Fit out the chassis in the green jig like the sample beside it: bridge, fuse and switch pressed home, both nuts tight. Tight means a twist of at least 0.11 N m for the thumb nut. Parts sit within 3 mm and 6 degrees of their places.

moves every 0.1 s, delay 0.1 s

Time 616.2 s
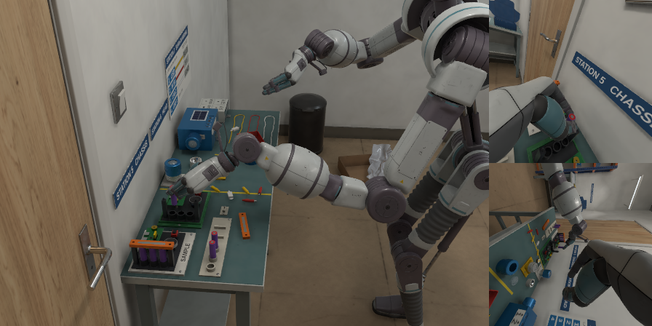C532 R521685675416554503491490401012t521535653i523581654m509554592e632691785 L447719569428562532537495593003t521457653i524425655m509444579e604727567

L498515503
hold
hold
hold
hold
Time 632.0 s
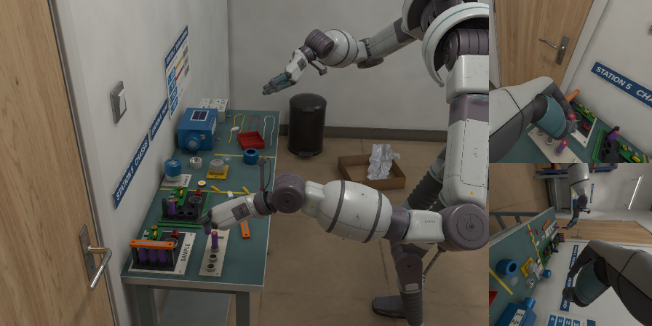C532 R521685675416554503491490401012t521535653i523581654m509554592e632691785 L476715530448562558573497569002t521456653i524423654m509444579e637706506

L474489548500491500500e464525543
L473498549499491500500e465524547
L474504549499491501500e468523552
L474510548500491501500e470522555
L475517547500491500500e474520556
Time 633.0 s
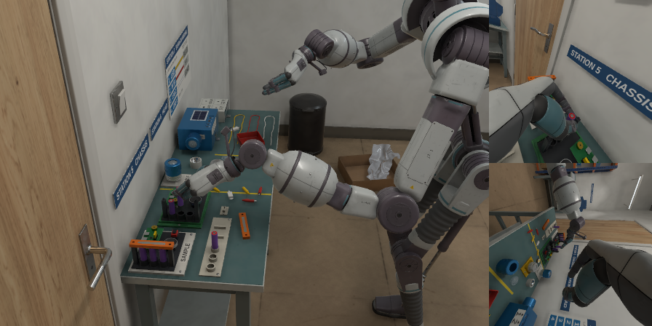C532 R521685675416554503491490401012t521535653i523581654m509554592e632691785 L452722571433562541550497587002t521456653i524423654m509444579e610726552

hold
L500501499
hold
hold
L500505500
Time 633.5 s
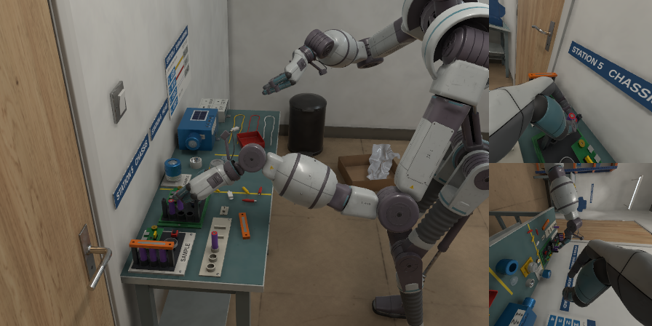C532 R521685675416554502491490401012t521535653i523581654m509554592e632691785 L452725572433562540549497587002t521456653i524423654m509444579e610727554

L499508500499500500500
L499510500
L499508500t503489497
L500507500
L501505500
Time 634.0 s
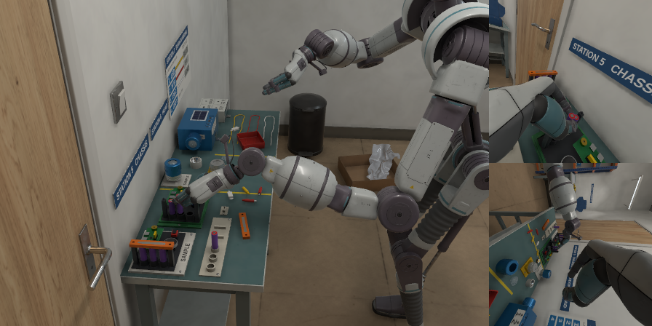C532 R521685675416554502491490401012t521535653i523581654m509554592e632691785 L452729572433563539549498587002t522456653i524423654m509444579e611727555

L501504500
L500505500
L500504500
hold
hold
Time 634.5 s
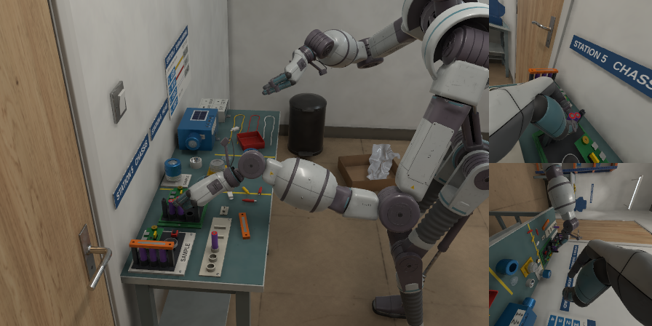C532 R521685675416554502491490401012t521535653i523581654m509554592e632691785 L452731571433563539549498587002t522456653i524423654m509444579e612727555

hold
L500505500
L500509500
L500510500
L500505500t501491497i501509497
L500502500t500497499i500503499
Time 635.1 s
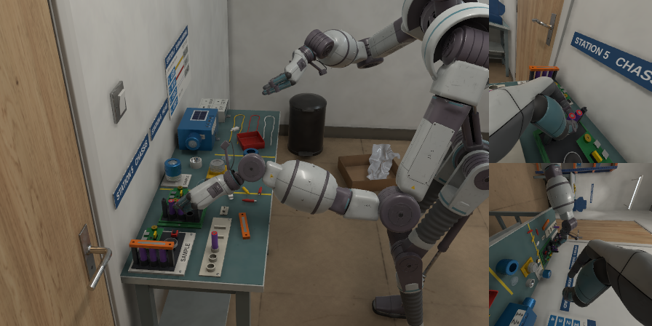C532 R521685675416554502491490401012t521535653i523581654m509554592e632691785 L452734571433563539549498587002t522456653i524423654m509444579e612728556

L500501500t500501500i500499500
hold
Lt500501500i500499500
Li500499500
Lt500503500i499497500
Lt501504500i500497500
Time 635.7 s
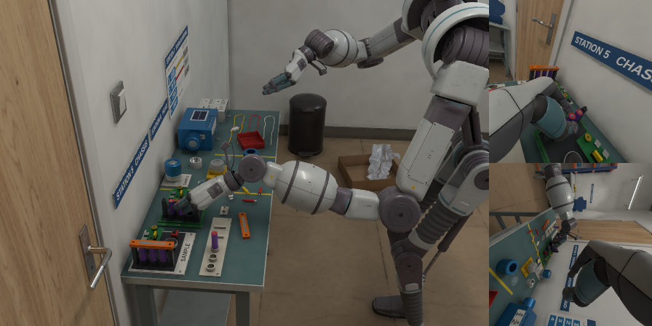C532 R521685675416554502491490401012t521535653i523581654m509554592e632691785 L452735571433563539549498587006t522458653i524421655m509444579e613728556

Lt500503500i500498500
Lt500504500m500501505
Lt499503500i499501500m500502509
Lm500502509
Lm500500504
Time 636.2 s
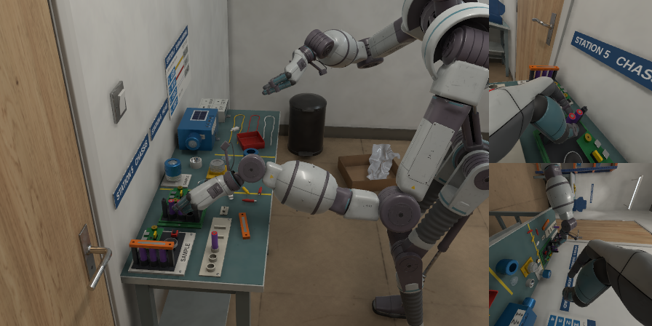C532 R521685675416554502491490401012t521535653i523581654m509554592e632691785 L452735571433563539549498587011t522464653i523419655m509446585e612728556

Lt500501500i500499500m499500503
Lm499500503
hold
L500496500m500500503
L500489500i500501500m500499502e497498495
L504479497500499500500t500504500i500498500m500499502e499497492
L511472490500498500500
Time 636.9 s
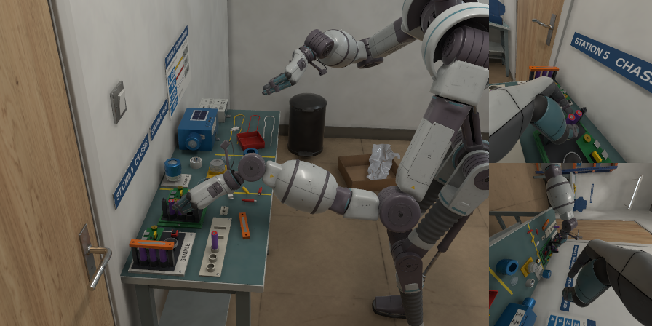C532 R521685675416554502491490401012t521535653i523581654m509554592e632691785 L452733571433563539549498587012t522465653i523418655m508446592e612728556

L521471481500497500500
L531476472500496500500i499499500
L538482467501495500500e530504480
L541486465501495500500e534503478
L541490464501495500500e536502479
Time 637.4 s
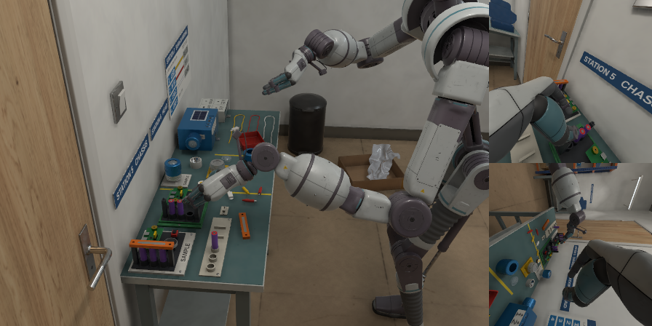C532 R521685675416554502491490401012t521535653i523581654m509554592e632691785 L463720561430562535544498590017t522469653i523416655m508446593e620728549

L541494464501495500500e538501481
L539499465500495500500
L536505468500495500500
L528509476501496500500
L517513485501497500500
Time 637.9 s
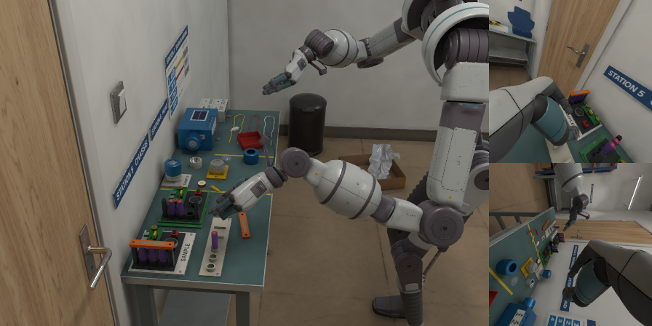C532 R521685675416554502491490401012t521535653i523581654m509554592e632691785 L483718544427562530536497593018t522469653i523416655m508446593e639729540

L508511493
L502507498
hold
hold
hold
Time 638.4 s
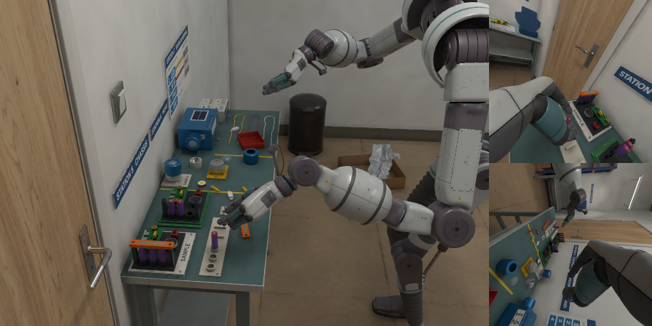C532 R521685675416554502491490401012t521535653i523581654m509554592e632691785 L488722540426561529534497594018t522469653i523416655m508446593e645730541

L493505495e494498496
L485511490e490497495
L481520487499499499500e488498498
L482524489e490499502
L489525493
L496519497
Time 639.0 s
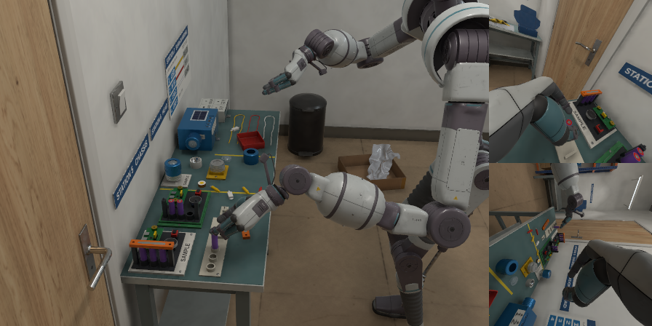C532 R521685675416554502491490401012t521535653i523581654m509554592e632691785 L482729536427562528533497594018t522469653i523416655m508446593e641729540

L500514499
L501509500
L500505500
L500503500
hold
